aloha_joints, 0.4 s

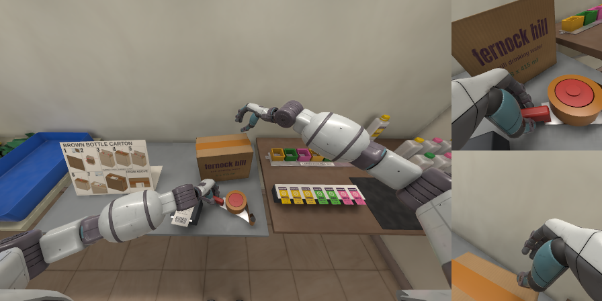R joints 66 47 -60 101 59 -35 39, 767 -81 1074, 15 52 -84, 91 27 33, 40, tips 22 27 153, 34 88 154, 9 88 154. L joints 39 48 -68 119 15 -56 73, 504 60 797, -3 -26 -96, -99 13 0, 21, tips 21 -32 154, 34 -71 154, 10 -76 155. Torso joints 552. Base. Head 0 46. Camera 130 0 1533, 70 0 -72, 0 -100 0
[0.683, 0.829, -1.184, 2.081, 0.261, -0.976, 1.269, 0.17, 0.021, -0.032, 0.154, 0.034, -0.071, 0.154, 0.010, -0.076, 0.155, 1.143, 0.824, -1.055, 1.768, 1.034, -0.616, 0.677, 0.34, 0.022, 0.027, 0.153, 0.034, 0.088, 0.154, 0.009, 0.088, 0.154, 0.552, 0.000, 0.000, 0.000, 0.001, 0.799]

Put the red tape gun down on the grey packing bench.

[0.685, 0.833, -1.180, 2.092, 0.260, -0.989, 1.269, 0.27, 0.022, -0.028, 0.153, 0.034, -0.081, 0.153, 0.010, -0.086, 0.154, 1.144, 0.824, -1.054, 1.769, 1.034, -0.616, 0.677, 0.34, 0.022, 0.027, 0.153, 0.034, 0.088, 0.154, 0.009, 0.088, 0.154, 0.552, 0.000, 0.000, 0.000, 0.004, 0.800]
